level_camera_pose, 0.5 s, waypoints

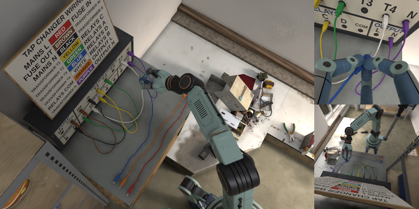R 22 1081 565, -65 64 40, 66 21 72, 3, tips 0 -13 145, 2 1 141, -11 6 145. Base. Camera 1246, 7 92 39, 100 -7 0
R506770391435564540566521572003t500500500i500500500m500500500 B500500500

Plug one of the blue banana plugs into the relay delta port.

R490773391413548515534535587000t499515492i498498498m516482486
